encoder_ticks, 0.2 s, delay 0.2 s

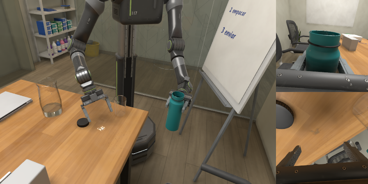R joints -7 28 88 46 -51 -13, 447 -379 79, 52 22 -83, -9 98 20, 110. L joints 34 -10 25 120 -45 43, 648 -75 179, 62 -78 0, -78 -62 0, 67. Torso joints 872. Camera 1181 -563 665, -76 41 -51, 44 90 6
1963,2366,3047,2575,1470,1906,110,2439,1940,2338,3414,1533,2540,67,872

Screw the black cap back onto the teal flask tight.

2014,2412,3034,2499,1227,1657,110,2437,1940,2342,3411,1534,2543,57,872
